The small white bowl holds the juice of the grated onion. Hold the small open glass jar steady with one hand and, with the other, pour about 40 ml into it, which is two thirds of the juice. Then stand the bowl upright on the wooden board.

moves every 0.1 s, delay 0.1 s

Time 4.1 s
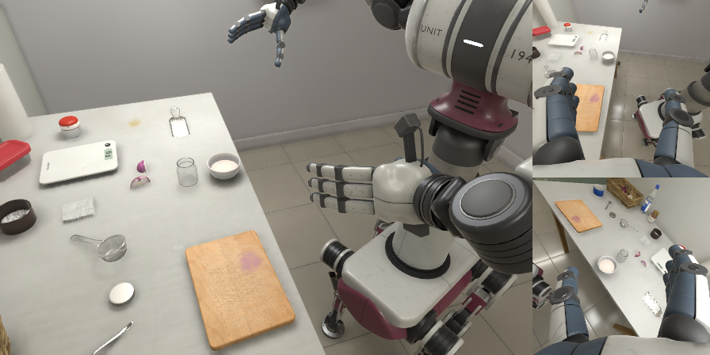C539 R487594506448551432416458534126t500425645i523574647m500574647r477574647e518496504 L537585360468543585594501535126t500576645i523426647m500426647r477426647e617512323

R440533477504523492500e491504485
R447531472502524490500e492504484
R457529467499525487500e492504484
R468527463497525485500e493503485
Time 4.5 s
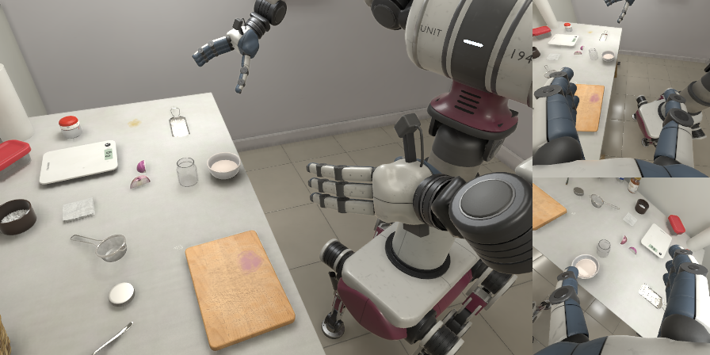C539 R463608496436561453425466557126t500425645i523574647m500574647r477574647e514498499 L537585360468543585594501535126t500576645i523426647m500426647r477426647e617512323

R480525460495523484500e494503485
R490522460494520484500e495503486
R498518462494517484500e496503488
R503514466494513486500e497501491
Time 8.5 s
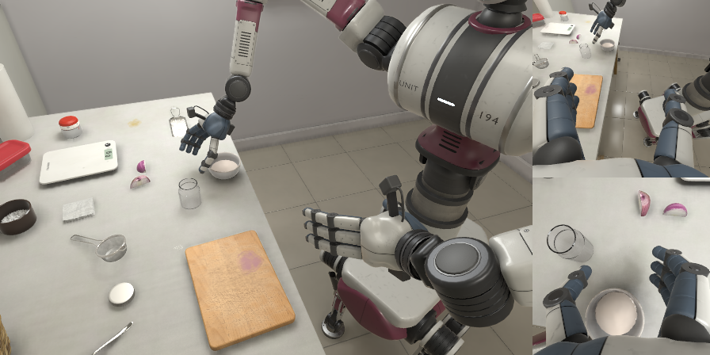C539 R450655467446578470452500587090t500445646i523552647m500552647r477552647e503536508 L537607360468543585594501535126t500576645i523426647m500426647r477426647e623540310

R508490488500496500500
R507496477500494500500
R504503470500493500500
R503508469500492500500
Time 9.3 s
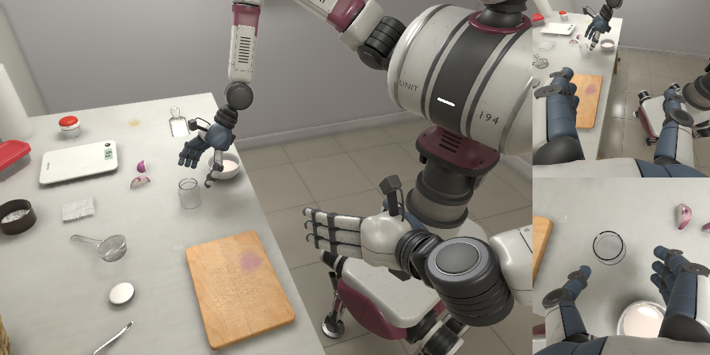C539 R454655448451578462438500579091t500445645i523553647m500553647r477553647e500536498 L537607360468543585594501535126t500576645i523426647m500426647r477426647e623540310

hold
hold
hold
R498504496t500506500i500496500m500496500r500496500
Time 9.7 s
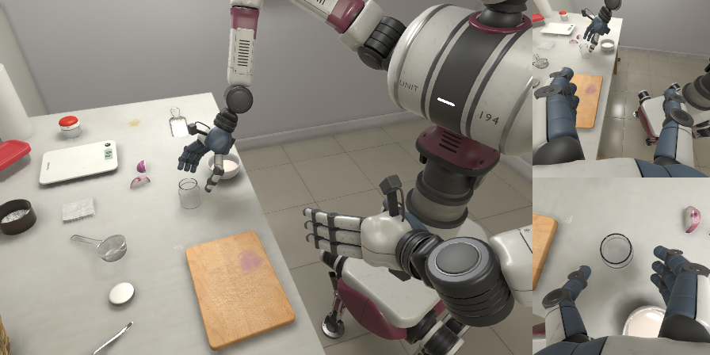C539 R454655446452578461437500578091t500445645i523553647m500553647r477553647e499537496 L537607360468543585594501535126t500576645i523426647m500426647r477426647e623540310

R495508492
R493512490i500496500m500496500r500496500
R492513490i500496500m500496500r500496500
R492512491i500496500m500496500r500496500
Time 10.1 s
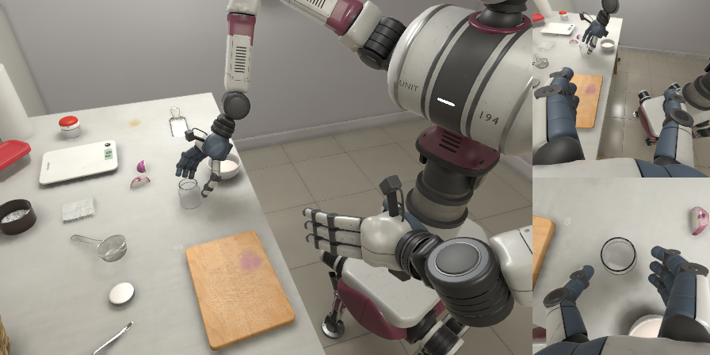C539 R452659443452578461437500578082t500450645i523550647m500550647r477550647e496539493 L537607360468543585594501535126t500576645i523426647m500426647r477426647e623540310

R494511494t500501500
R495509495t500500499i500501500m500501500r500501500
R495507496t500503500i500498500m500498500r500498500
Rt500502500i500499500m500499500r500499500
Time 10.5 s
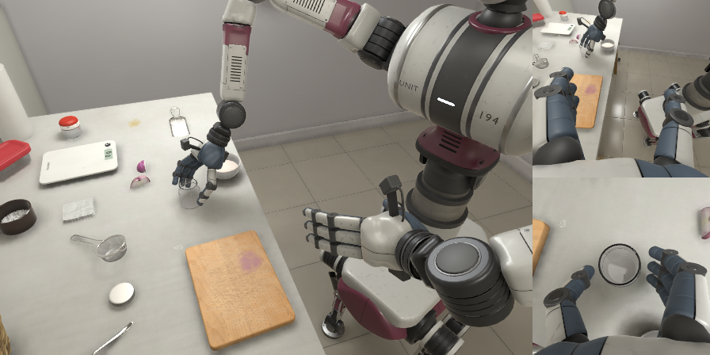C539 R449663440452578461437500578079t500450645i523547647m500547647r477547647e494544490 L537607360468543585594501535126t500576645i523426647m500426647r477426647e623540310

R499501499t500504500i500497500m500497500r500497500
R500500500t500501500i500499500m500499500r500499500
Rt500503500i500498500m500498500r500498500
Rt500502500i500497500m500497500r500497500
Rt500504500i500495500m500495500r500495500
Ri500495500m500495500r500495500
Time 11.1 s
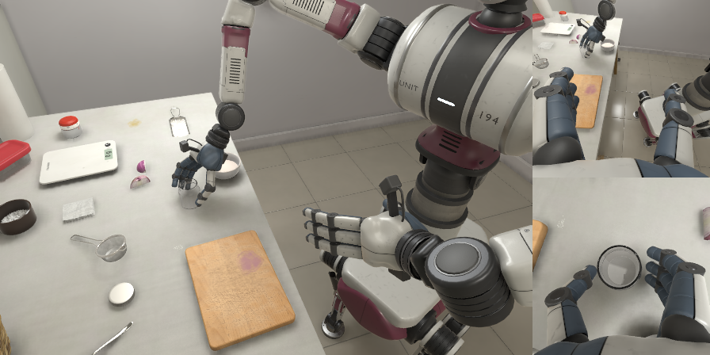C539 R449664440452578461437500578071t500454645i523543647m500543647r477543647e493545490 L537607360468543585594501535126t500576645i523426647m500426647r477426647e623540310

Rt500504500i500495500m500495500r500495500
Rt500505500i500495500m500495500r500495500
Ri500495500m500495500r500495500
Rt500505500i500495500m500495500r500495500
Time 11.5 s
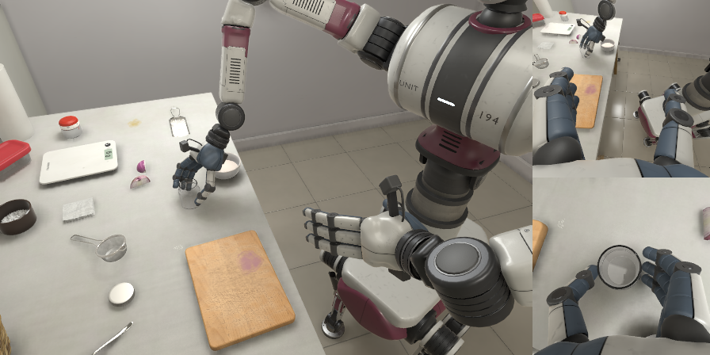C539 R449664440452578461437500578060t500459645i523537647m500537647r477537647e493545490 L537607360468543585594501535126t500576645i523426647m500426647r477426647e623540310

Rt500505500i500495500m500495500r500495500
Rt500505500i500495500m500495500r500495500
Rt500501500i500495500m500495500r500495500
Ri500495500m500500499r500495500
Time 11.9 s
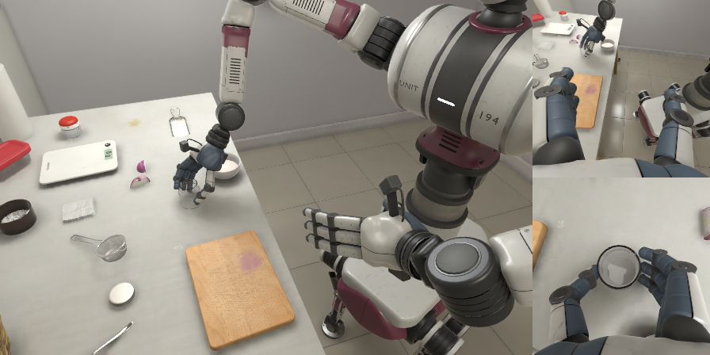C539 R449664440452578461437500578054t500462645i523532647m500534647r477532647e493545490 L537607360468543585594501535126t500576645i523426647m500426647r477426647e623540310

Ri500494500r500494500
Ri500494500r500494500
Rt500502500i500499500m500499500r500499500
Rt500509499i500497499m500496500r500497499
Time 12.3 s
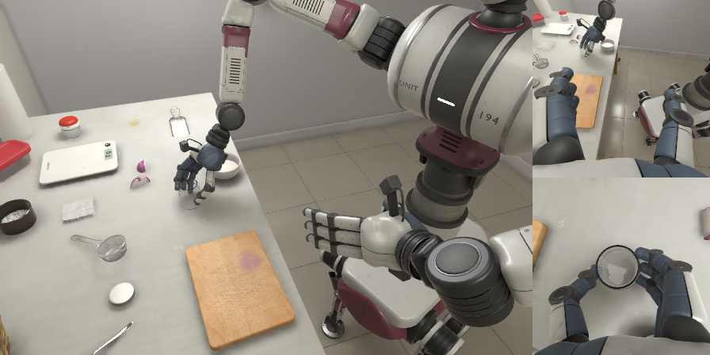C539 R449664440452578461437500578056t500461645i523528647m500534646r477528647e493545490 L537607360468543585594501535126t500576645i523426647m500426647r477426647e623540310

Rt500515497i500495498m500493499r500495498
Rt500517497i500493498m500492499r500492498
Ri500492498
Rt500516497i500491498m500491499r500491498
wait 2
R500491500
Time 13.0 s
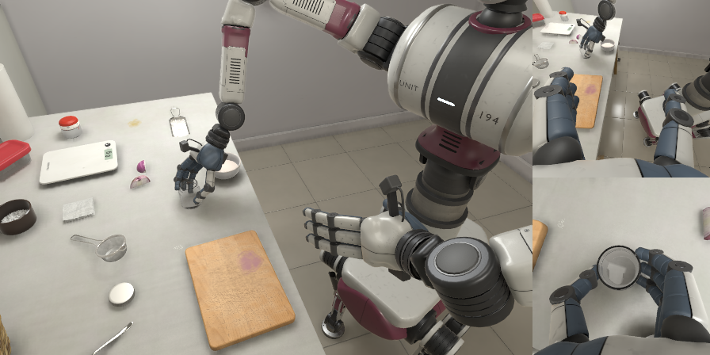C539 R449664440452578461437500578052t500463645i523528647m500533646r477528647e493545490 L537607360468543585594501535126t500576645i523426647m500426647r477426647e623540310

R503482499500499500500e507484499
R514478493500496500500e509480498
R529481487500492500500e509482498
R541489483500488500500e507486497
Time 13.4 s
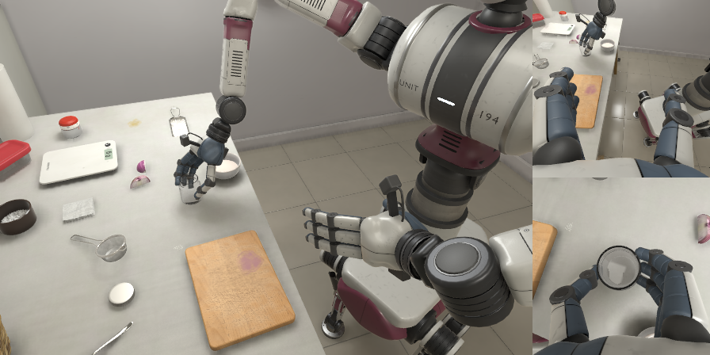C539 R451658438453578460435500576052t500463645i523528647m500533646r477528647e496540490 L537607360468543585594501535126t500576645i523426647m500426647r477426647e623540310

R547497481500486500500
R543505482500487500500
R534510485500489500500
R520516492500493499500
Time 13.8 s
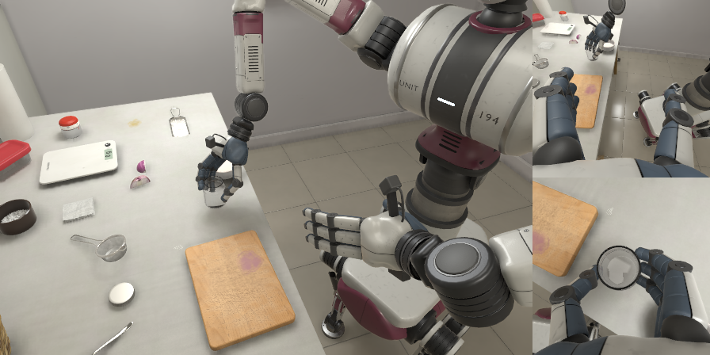C539 R471657430461578451422499562052t500463645i523528647m500533646r477528647e496537486 L537607360468543585594501535126t500576645i523426647m500426647r477426647e623540310

R507518496
R501516500
R500510500
R500505500
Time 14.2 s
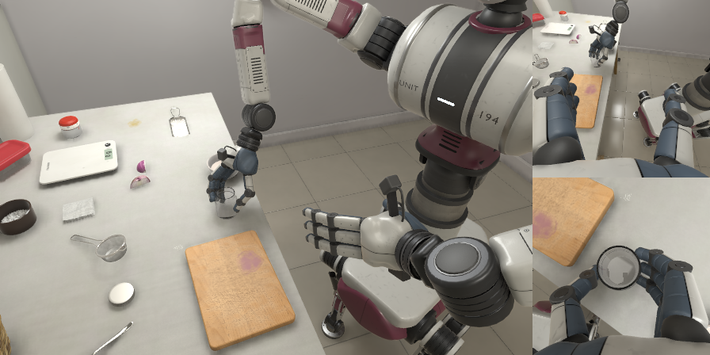C539 R475663429464578450419500559052t500463645i523528647m500533646r477528647e493543485 L537607360468543585594501535126t500576645i523426647m500426647r477426647e623540310

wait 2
Rt500512498i500493499m500493499r500493499
Rt500504500i500498500m500498500r500498500
Rt500499500i500501500m500501500r500501500
Rt500498500i500502500m500502500r500502500
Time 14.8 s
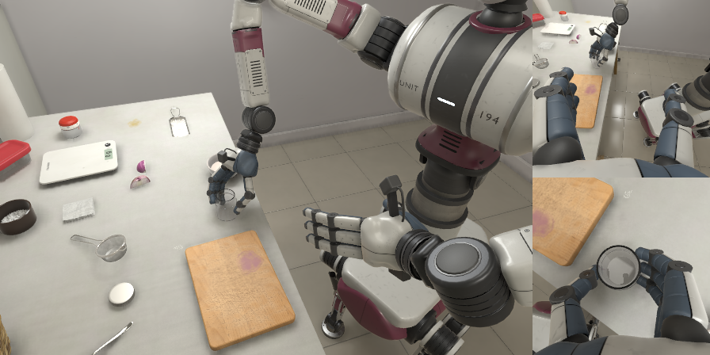C539 R475664429464578450419500559056t500461645i523530647m500534647r477530647e493544485 L537607360468543585594501535126t500576645i523426647m500426647r477426647e623540310

Rt500497500i500503500m500503500r500503500
Rt500496500i500504500m500504500r500504500
Rt500488500i500516500m500512500r500516500
Ri500517500m500512500r500517500
Rt500493500
hold
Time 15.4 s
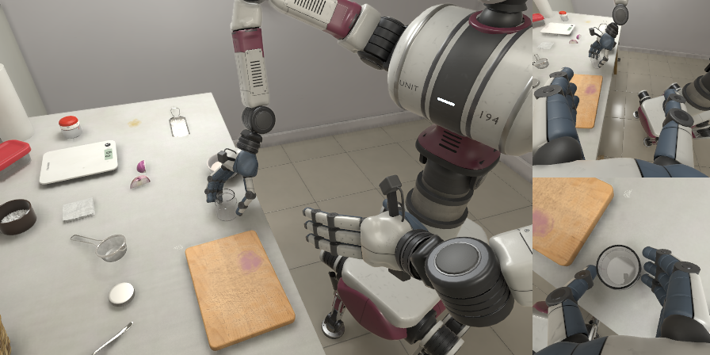C539 R475664429464578450419500559076t500452645i523544647m500545647r477544647e493544485 L537607360468543585594501535126t500576645i523426647m500426647r477426647e623540310

hold
hold
R500499501t500496500i500504500m500504500r500504500 L499501501t500496500i500504500m500504500r500504500
R502495503t500488500i500512500m500513500r500512500 L495505505500499500500t500488500i500512500m500512500r500512500
R504490506t500480500i500517500m500516500r500517500 L489510511500498500500t500488500i500512500m500512500r500512500
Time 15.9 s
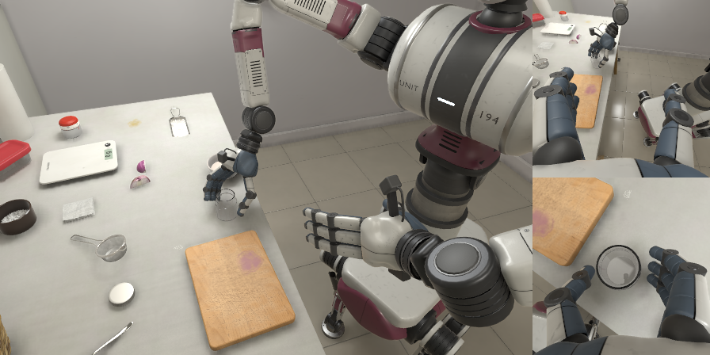C539 R475664429464578450419500559083t500449645i523550647m500549647r477550647e494543486 L536607360468543585594501535126t500573645i523429647m500429647r477429647e622541310

R507483510t500479500i500521500m500521500r500521500 L482517519500496500500t500490500i500511500m500511500r500511500
R509477513t500483499i500515499r500515499 L476522526500495500500t500493500i500509500m500509500r500509500
R510475517500501500500t500492499 L472527530501494500500t500494500i500504500m500504500r500504500
R509476522500502500500 L470529533501493501500t500494500i500504500m500504500r500504500
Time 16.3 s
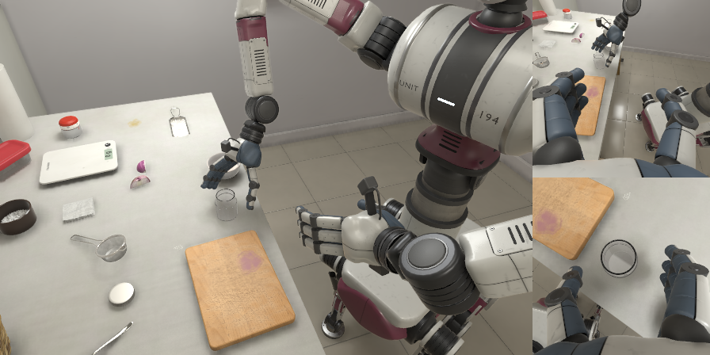C539 R478656433464578450419500559126t500427645i523572647m500572647r477572647e499535493 L528615369464543583592501540100t500561646i523443647m500443647r477443647e612547312

R507480529501503499500t500499500 L469530534500493501500t500503500i500501500m500501500r500501500
R505484534501505498500 L468530534500493500500t500497501i500505500m500505500r500505500
R503489538502506498500 L468530534500493500500t500497499i500501500m500501500r500501500
R501493541502507498500e520487522 L468531534501493500500t500496500i500501500m500501500r500501500
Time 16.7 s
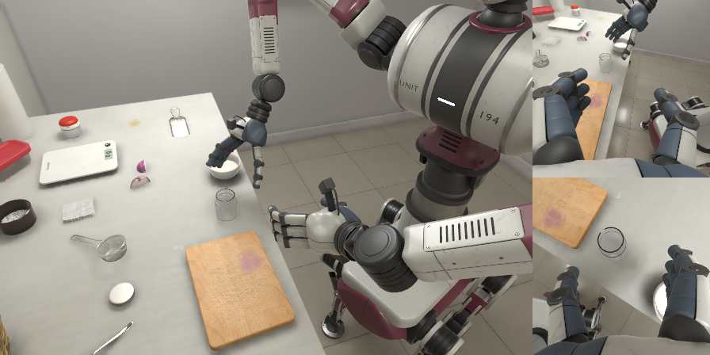C539 R480649444462579452422501562126t500426645i523573647m500573647r477573647e505529502 L516626381457542580588501547097t500560646i523445647m500445647r477445647e603555314

R499495542503507498500e519487517 L468531533501492501500t500490500i500504500m500504500r500504500
R499496543503508498500e518487512 L468531533500492501500t500500499i500501500m500501500r500501500
R499497544503508497500e514485500 L468530533500493500500t500495500i500503500m500503500r500503500
R498498543503508497500e509485490 L468530533500493500500t500503499i500498500m500498500r500498500
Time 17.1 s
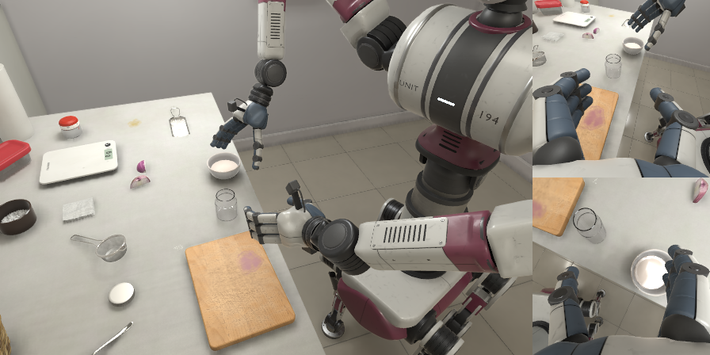C539 R481646464460582459429501571126t500425645i523573647m500573647r477573647e515522510 L501640397449541576583500556087t500553646i523448647m500448647r477448647e587574323

R494504538503507498500e500492487 L469529533500494500500
R491512530502506499500e489504486 L472528532500495501500
R489519515501504499500e479512481 L474526530500496501500
R489522501501502499500e475517478 L476523526
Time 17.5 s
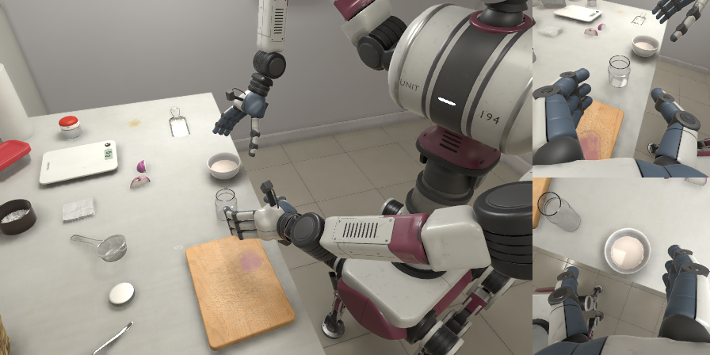C539 R478649479459584465436501577126t500425645i523573647m500573647r477573647e512522505 L489652410444541572579500561091t500555645i523447647m500447647r477447647e578588335

R490519494e478516479 L482517520
R493514495e484513483 L488513515500499500500
R497507497e492506491 L494507508
L498502503
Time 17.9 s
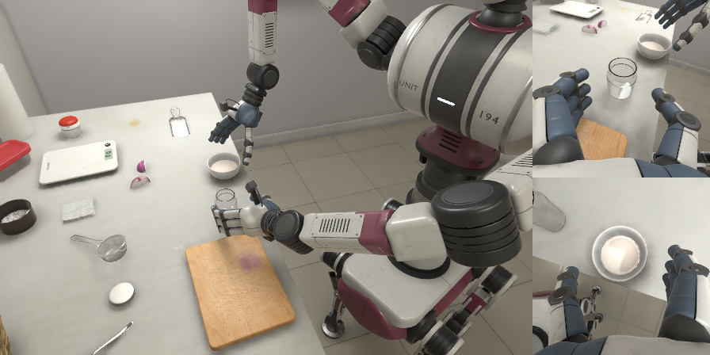C539 R474656477459585466437501578126t500425645i523573647m500573647r477573647e506527499 L482659417443541571578500562091t500556645i523447647m500447647r477447647e574593343

hold
hold
hold
hold
R500500500 Le502505498
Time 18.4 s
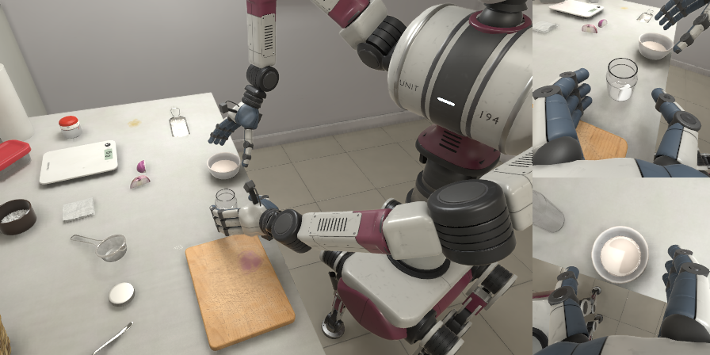C539 R474656477459585466437501578126t500425645i523573647m500573647r477573647e505528498 L482659418443541571578500563091t500556645i523447647m500447647r477447647e574593343

hold
Le504509497
R499502499t500505500i500495500m500495500r500495500 L499502502t500493500i500504500m500504500r500504500
R497507497 L496505505
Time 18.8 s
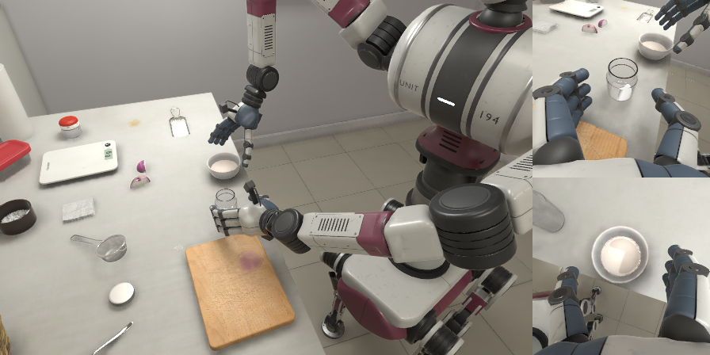C539 R474656477459585466437501578126t500426645i523573647m500573647r477573647e505528498 L482659418443541571578500563091t500556645i523447647m500447647r477447647e575596343

R495511496i500495500r500495500 L493507510i500504500m500504500r500504500e496510512
R493514495t500502500i500500499r500499500 L491509512t500498500i500504500m500504500r500504500
R493513494t500503501i500498500m500498500r500498500 L491508512t500499500i500504500m500504500r500504500
R494512495501500501500t500500499i500499500m500499500r500499500 L492507511t500499500
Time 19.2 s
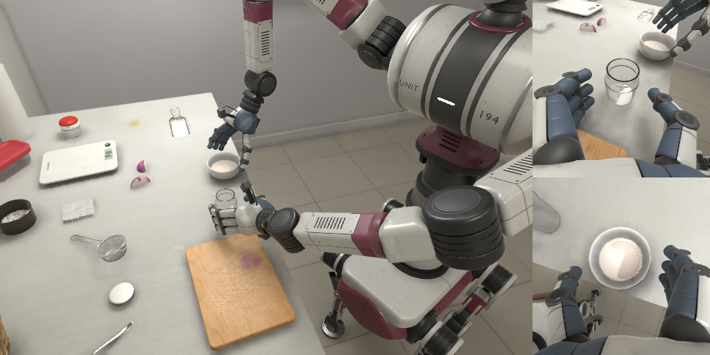C539 R472661475459585466437501578119t500431645i523567646m500568647r477567647e501533497 L479662422443541571578500563080t500550645i523452647m500452647r477452647e573600349

R496510496t500502501i500497501m500499501r500498501 L493505509t500501500i500501500m500501500r500501500
R496508496t500509502i500494501m500495501r500495501 L494505507t500494500i500503500m500503500r500503500
R497506498t500501500i500499500m500500499r500499500 L495504506t500499500i500501500m500501500r500501500
R498504499t500505500i500498500m500498500r500498500 Lt500494500i500503500m500503500r500503500
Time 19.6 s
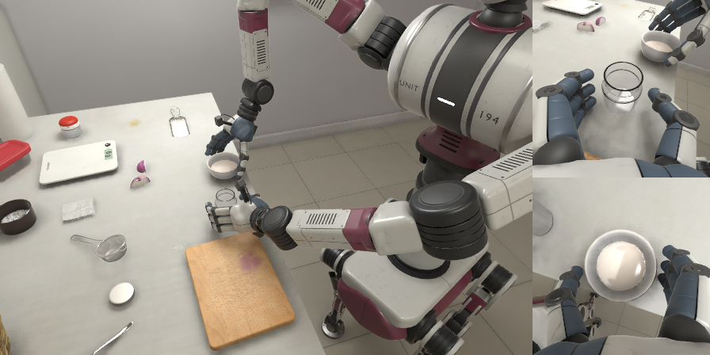C539 R470665473458584467437499578112t500435647i523563647m500564648r477564648e498536494 L476665426443541571578500563076t500548645i523454647m500454647r477454647e571602354

Rt500497498i500503499m500502499r500503499 L499500501t500501500i500499500m500499500r500499500
Lt500501500
Rt500502499i500496500m500496500r500497500 Lt500497500i500505500m500505500r500505500
Rt500505500i500495500m500496500r500496500 Lt500496500i500505500m500505500r500505500
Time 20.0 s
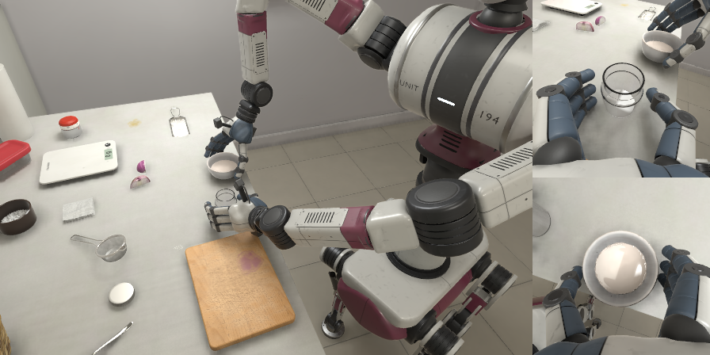C539 R470666473458584467437499578112t500434645i523564647m500565647r477565647e498537494 L475665426443541571578500563074t500547645i523455647m500455647r477455647e571602354

Rt500505500i500495500m500496500r500496500 Lt500495500
Rt500503500i500495500m500496500r500496500 Lt500495500i500505500m500505500r500505500
Ri500495500m500496500r500496500 Lt500495500i500505500m500505500r500505500
Rt500502500i500495500m500496500r500496500 Lt500495500i500505500m500505500r500505500
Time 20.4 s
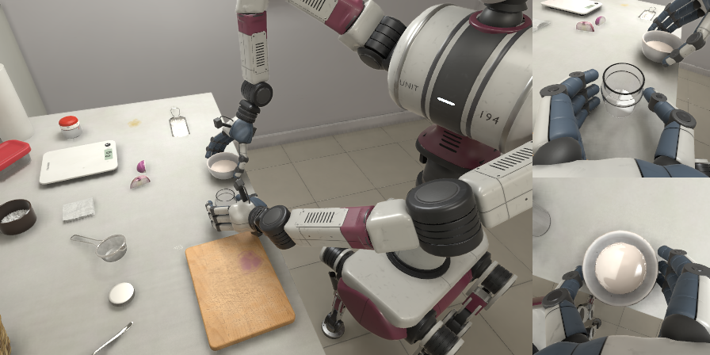C539 R470666473458584467437499578103t500439645i523558647m500560647r477560647e498537494 L475665426443541571578500563064t500542645i523461647m500461647r477461647e571602354

Rt500502500i500495500m500496500r500496500 Lt500495500i500505500m500505500r500505500
Rt500503500i500495500m500496500r500496500 Lt500495500i500505500m500505500r500505500
Rt500503500i500495500m500496500r500496500 Lt500495500i500505500m500505500r500505500
Rt500503500i500495500m500496500r500496500 Lt500500499i500505500m500505500r500501500
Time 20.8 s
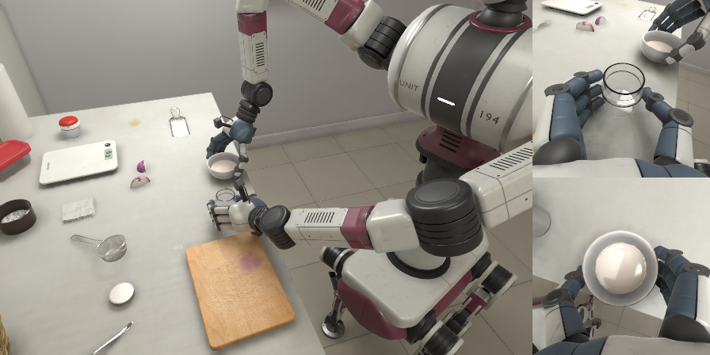C539 R470666473458584467437499578096t500441645i523553647m500555647r477555647e498537494 L475665426443541571578500563054t500538645i523466647m500466647r477466647e571602354

Rt500499500i500500501m500495500r500496500 Li500505500m500500499
Rm500495500r500496500 Li500506500
Rm500501500r500495500 Li500506500m500499500
Ri500501500m500501500r500495500 Li500502499
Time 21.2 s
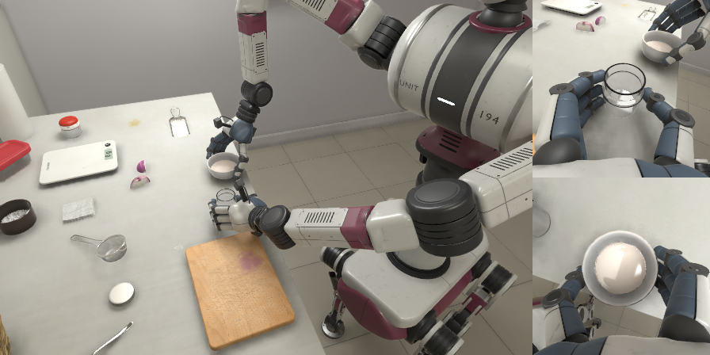C539 R470666473458584467437499578094t500440645i523553647m500552647r477550647e498537494 L475665426443541571578500563055t500539644i523472647m500466646r477466647e571602354

Ri500502499r500495500 Lt500494500i500503499m500503500r500504499
Rr500495500 Lt500487498i500506498m500507499r500507498
Rr500495500 Lt500481497i500509498m500510498r500510498
Rr500495500
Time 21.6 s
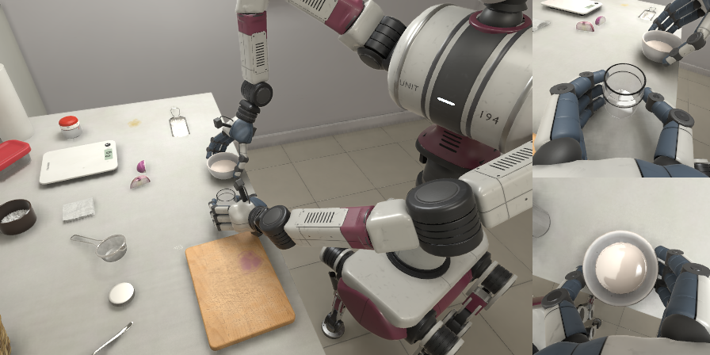C539 R470666473458584467437499578096t500440645i523554647m500554647r477545647e498537494 L475665426443541571578500563052t500537644i523473646m500468647r477468646e571602354

Rt500505500i500499500m500499500r500499500 Lt500482497i500510498r500510499
Rt500513501i500495501m500495501r500497500
Rt500520500i500491501m500492501r500493500 Lm500509499
Rt500521499i500490500m500489500r500489499 Lr500510498
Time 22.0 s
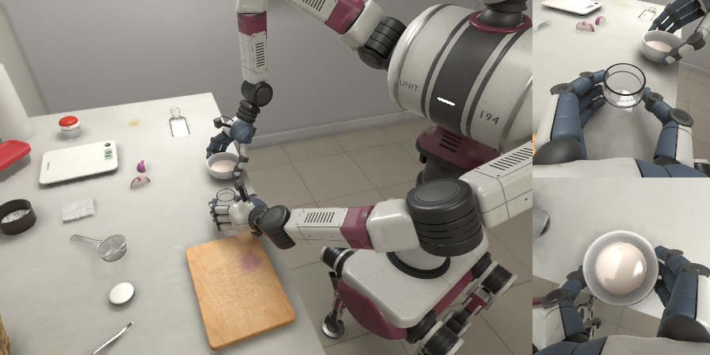C539 R470666473458584467437499578091t500445645i523553647m500553647r477544647e498537494 L475665426443541571578500563051t500537645i523473647m500468646r477468647e571602354

Rt500518500i500490500m500488500
Rt500517500i500488500m500487500r500487499
hold
Rr500488499
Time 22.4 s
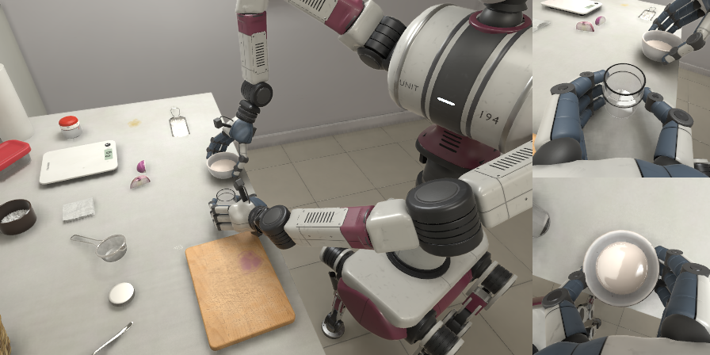C539 R470666473458585467437499578089t500446645i523553647m500553647r477543647e498537494 L475665426443541571578500563051t500537645i523473647m500468647r477468647e571602354

hold
R500499500
R500494500
R500486500
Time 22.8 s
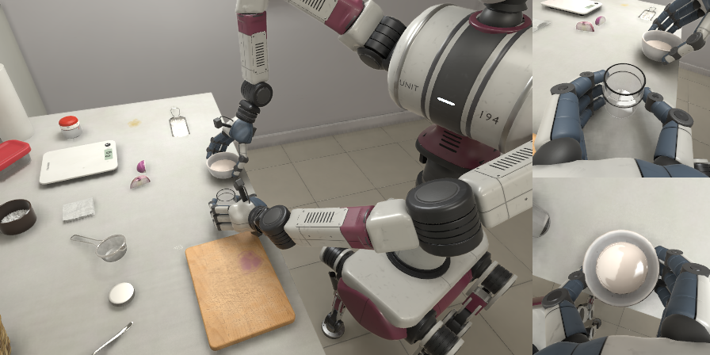C539 R470665473458585467437499578089t500446645i523553647m500553647r477543647e498536494 L475665426443541571578500563051t500537645i523473647m500468647r477468647e571602354

R501478500
R501472499500499500500
R504472494501496499500
R507474487503492498500
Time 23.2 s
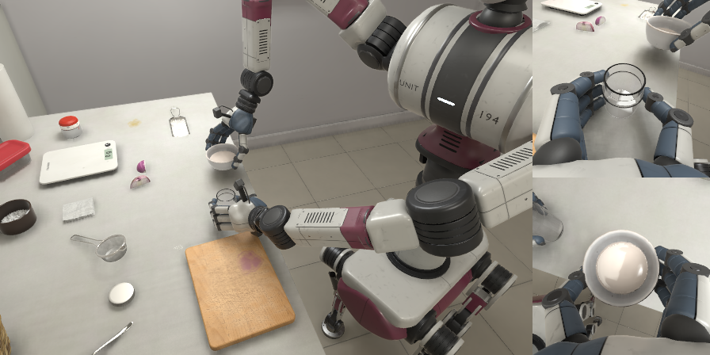C539 R470655472459585466435499576089t500446645i523553647m500553647r477543647e505526496 L475665426443541571578500563051t500537645i523473647m500468647r477468647e571602354

R510481482504489497500
R511488479505486497500
R512493478505485497500e506491492
R513495477504485496500e504494494
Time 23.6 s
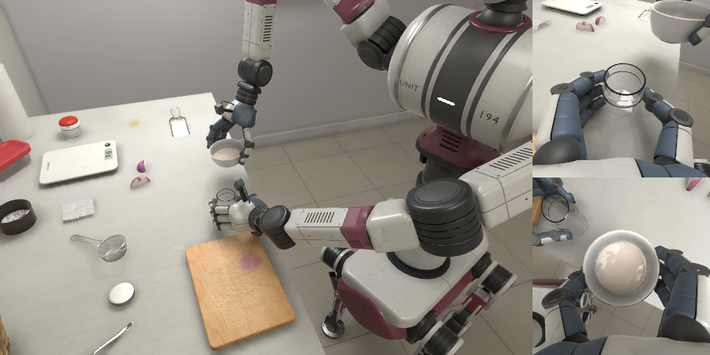C539 R475649464469589466422497563089t500446645i523553647m500553647r477543647e510520493 L475665426443541571578500563051t500537645i523473647m500468647r477468647e571602354

R513495477504486496500e504496499
R513494478505486497500e505496505
R512494480504487497500e504498508
R510495482503489497500e502500510
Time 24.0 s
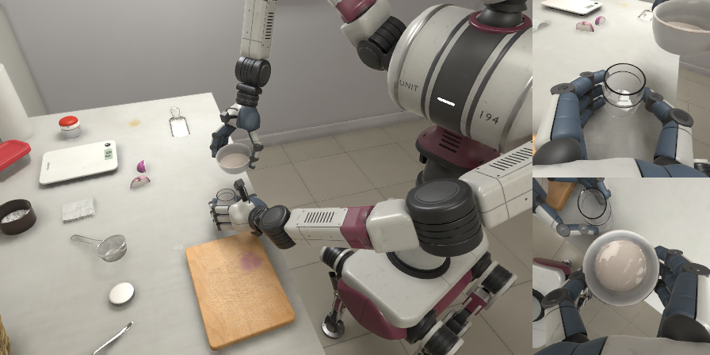C539 R480647455479592466412498548089t500446645i523553647m500553647r477543647e511518492 L475665426443541571578500563051t500537645i523473647m500468647r477468647e571602354

R507497486503491498500
R505497490502493499500
R503498494
hold
